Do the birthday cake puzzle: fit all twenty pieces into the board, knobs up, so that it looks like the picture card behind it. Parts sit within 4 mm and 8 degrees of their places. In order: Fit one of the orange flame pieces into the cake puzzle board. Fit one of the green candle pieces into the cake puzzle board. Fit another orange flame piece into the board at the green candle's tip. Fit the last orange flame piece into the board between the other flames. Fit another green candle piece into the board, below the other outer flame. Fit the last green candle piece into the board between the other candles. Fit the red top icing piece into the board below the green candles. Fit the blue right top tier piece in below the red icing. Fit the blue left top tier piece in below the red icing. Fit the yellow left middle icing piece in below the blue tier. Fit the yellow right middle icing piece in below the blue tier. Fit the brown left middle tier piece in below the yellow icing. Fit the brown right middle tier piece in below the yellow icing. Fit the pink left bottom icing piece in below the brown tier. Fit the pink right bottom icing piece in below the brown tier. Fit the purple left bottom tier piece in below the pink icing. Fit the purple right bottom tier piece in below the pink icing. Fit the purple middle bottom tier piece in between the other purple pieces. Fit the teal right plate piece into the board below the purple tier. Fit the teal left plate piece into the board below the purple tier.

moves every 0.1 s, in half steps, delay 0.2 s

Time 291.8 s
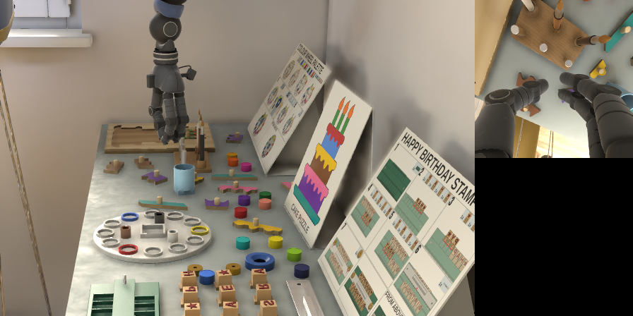C518 R463635717501600500566500425016t500480677i515519678m485518678e500477645

R560528424498446501500e500522402
R541524446500460500500e498548406
R523512473500480500500e497538442
R506502491e498518479
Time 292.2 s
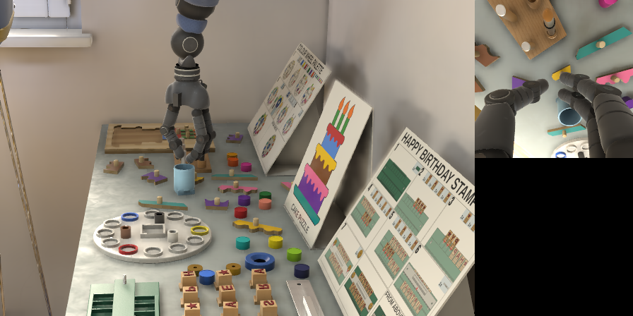C518 R474641702500600500588500453016t500480677i515519678m485518678e500478631

Re499508496
hold
R499498503
R502508503e501518497
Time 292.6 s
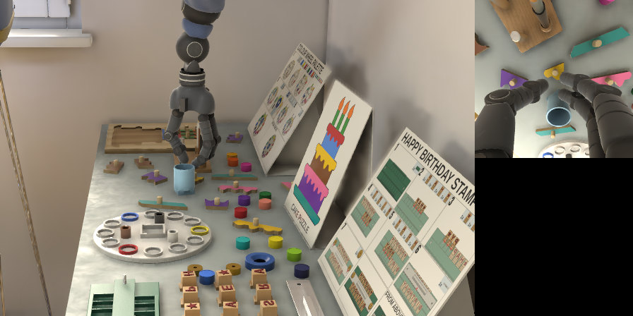C518 R476642700500600500591500458016t500480677i515519678m485518678e500483623

R501520504499500498500e501538490
R501528504e501558480
R498532504e497570471
R498526501e496558472
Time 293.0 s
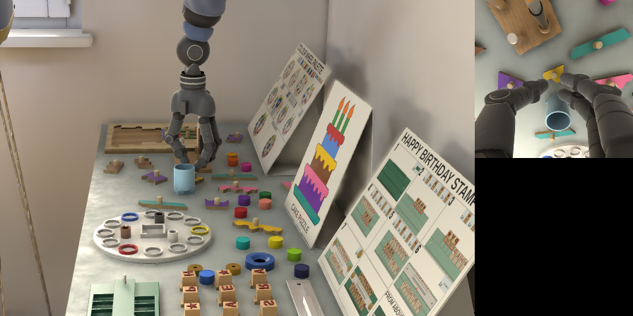C518 R477646700500600500591500458016t500480677i515519678m485518678e500490621

R497522499e495550477
R498508501e497524488
hold
hold
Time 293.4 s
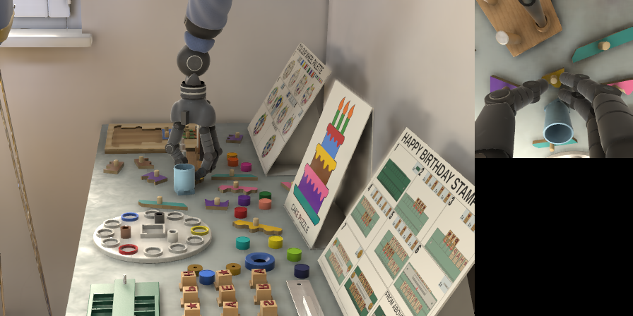C518 R477651700500600500591500458016t500480677i515519678m485518678e499498618

hold
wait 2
R498498504
hold
hold
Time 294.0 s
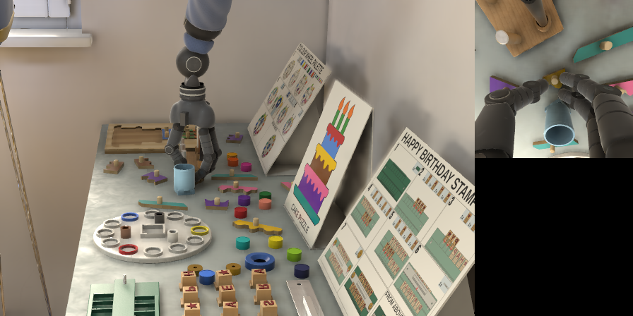C518 R477651700500600500591500458016t500480677i515519678m485518678e499499618

hold
hold
Rt500505500i500495500m500495500
hold
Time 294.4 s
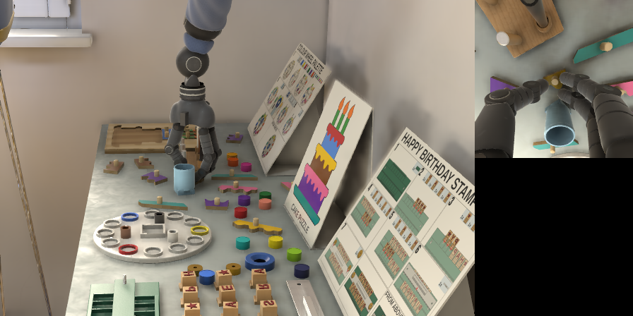C518 R477651701500600500591500458016t500480677i515519678m485518678e499499618

Rt500505500i500495500m500494500
Rt500505500i500499500m500494500
Rt500505500i500501500m500494500
Rt500501500i500499500m500498500
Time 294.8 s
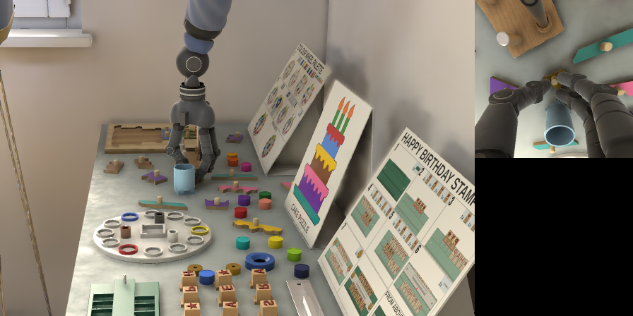C518 R477651701500600500591500458005t500486677i515515678m485512678e499499618

R498498501t500502499i500495499m500499499
Ri500494498
R498492501t500504498i500494498m500498499
R497480502
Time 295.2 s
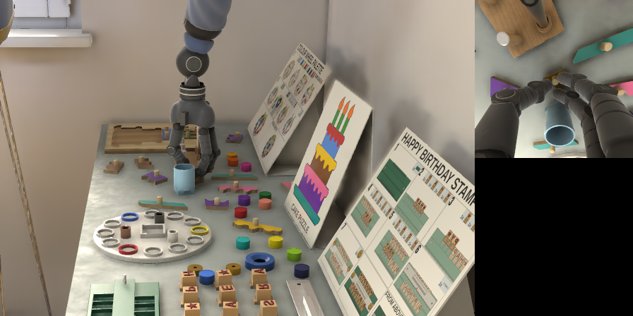C518 R477651700500600500591500458002t500487677i515514679m485509678e499499618

R496464505500502500500
R492446510500506500500t500503499
R479432530500520500500
R462426561500540500500
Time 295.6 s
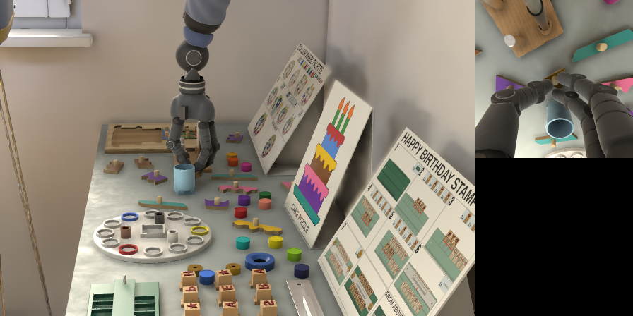C518 R477644701500600500590500457001t500488676i515514678m485507677e499495617

R449438586498556501500e511486574
R445458601498566501500e510502594
R444476611500570500500
R445492613500572500500
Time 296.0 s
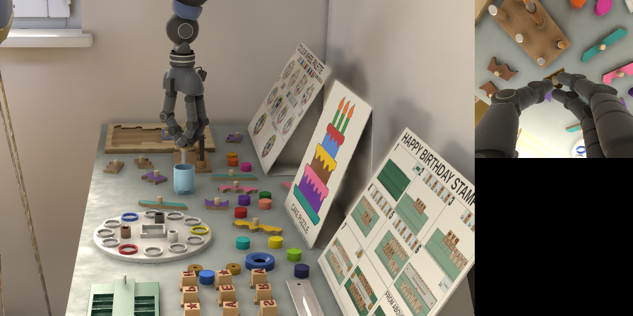C518 R469633714500600500573500432001t500487676i515514678m485507677e500491625

R450500612499574498500
R451506614499576498500
R454510619500574500500e485548611
R460512620502574499500e480544607
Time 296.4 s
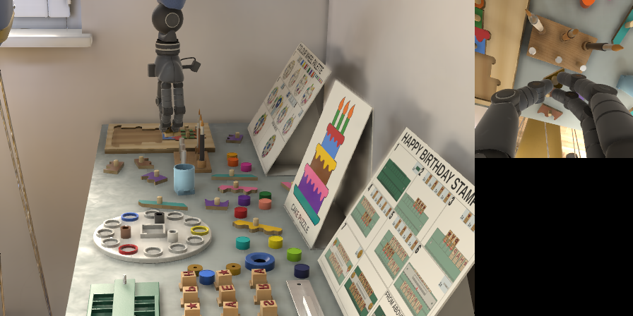C518 R458631737500600500529500404001t500487677i515514678m485507677e500497648

R464514620501572497500
R469512619501570497500
R471512620502552499500
R476514624502528499500
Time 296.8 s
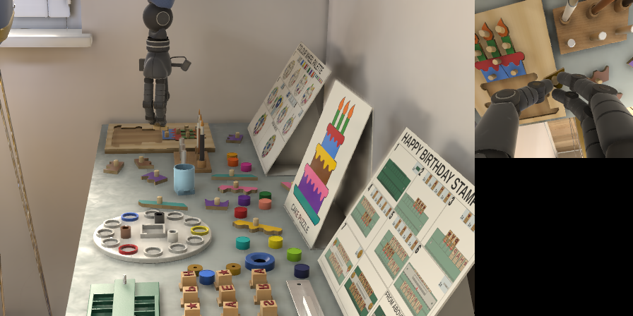C518 R450635765500600499471499404001t500487677i515514678m485507677e495508677

R481514623
R484514624
R487514607
R494520581
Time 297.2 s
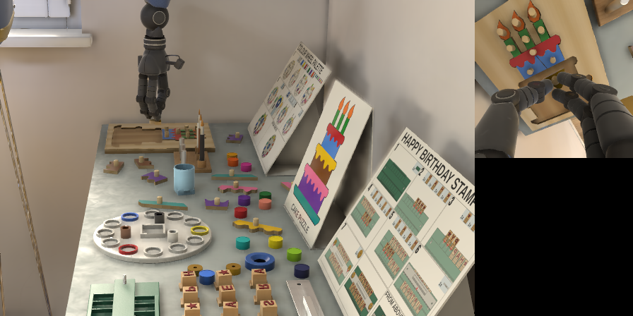C518 R446638788499600499459499409001t500487677i515514678m485507677e488513693

R496518548
R499510517
R501500502
hold
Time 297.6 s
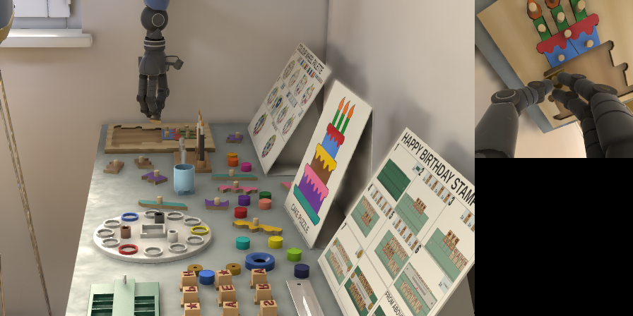C518 R444641803499600499459499409001t500487677i515514678m485507677e480517708

hold
hold
hold
R501498497
hold
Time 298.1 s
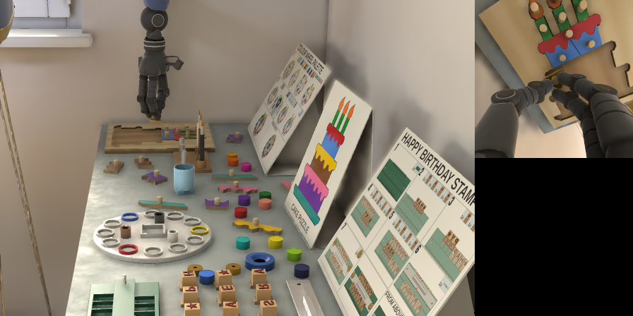C518 R445641803500600500459500409001t500487677i515514678m485507677e480517708

hold
hold
R499502491500506500500
R497504485498510501500
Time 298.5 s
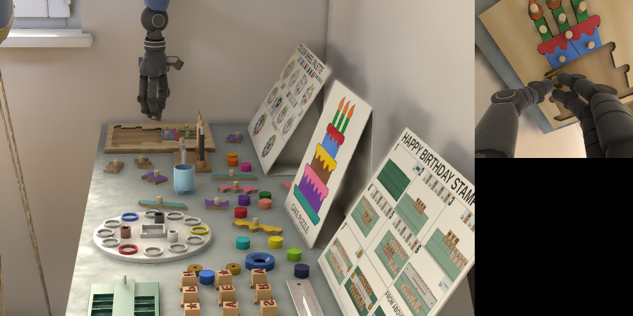C518 R445641802500600500459500409001t500487677i515514678m485507677e480517708

R498510487498508501500
R499512496
R497516499
R497516502
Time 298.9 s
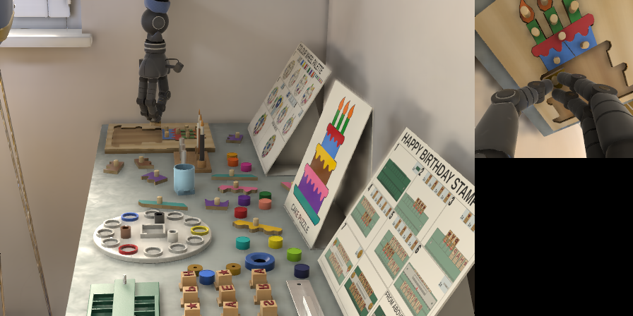C518 R445643800499600499455499411001t500487677i515514678m485507677e481518707

R497516499
R500514500
R499510506
R499504513
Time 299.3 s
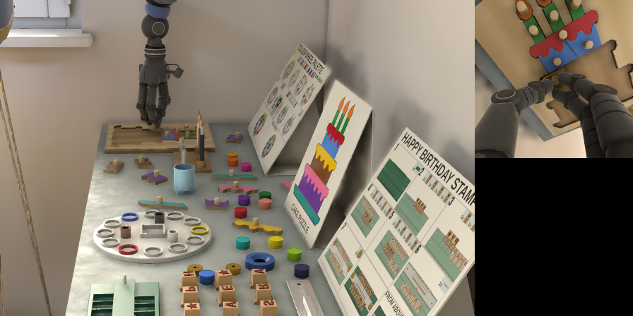C518 R445647800499600499455499411001t500487677i515514678m485507677e480521707

R499502510
R499502503
hold
hold
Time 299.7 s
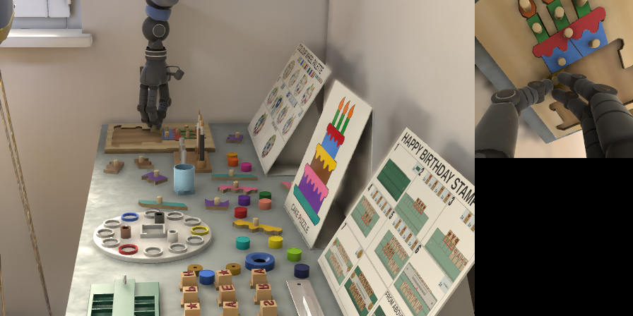C518 R445649802499600499455499411001t500487676i515514678m485507677e479522708

hold
Rt500501499i500497499
Rt500500499i500499500
R498498501t500499500i500502500m500502500
Rt500497500i500503500m500503500
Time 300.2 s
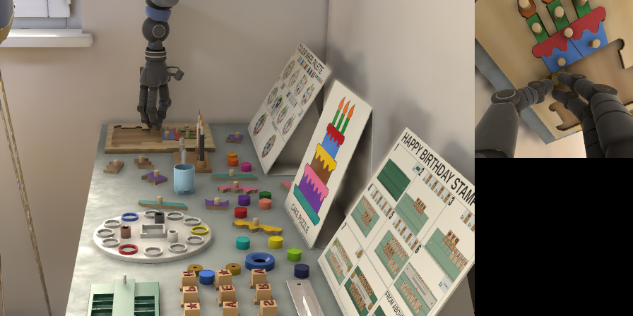C518 R445649802499600499455499411001t500487677i515514678m485507677e479522708

Rt500496500i500504500m500505500
Rt500494500i500505499m500508500
Ri500503500m500508501
Ri500501500
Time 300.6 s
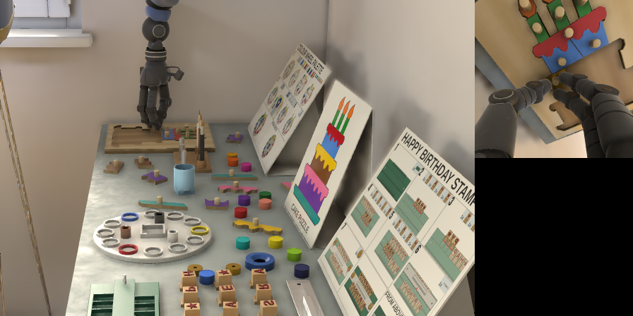C518 R445649802499600499455499411008t500483676i515518679m485511677e479522708

Ri500499500
hold
R497492499m500501500
R497482499
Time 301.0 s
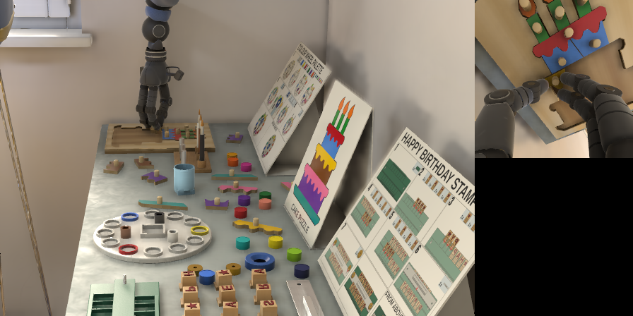C518 R445649802499600499455499411016t500480676i515519678m485518678e479522708

R499470488
R503460472e521470477
R505462442502498499500
R507472406500496500500
